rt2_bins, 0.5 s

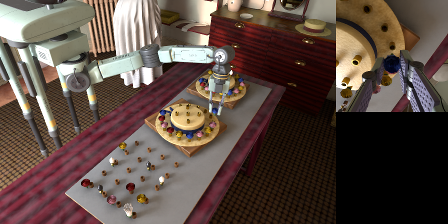R 829 248 943, 6 -16 -98, 94 35 0, 25. Base. Camera 1152 -604 1639, -44 64 -63, 82 57 1

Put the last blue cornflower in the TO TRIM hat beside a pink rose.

0 129 128 121 128 128 129 212 128 128 128
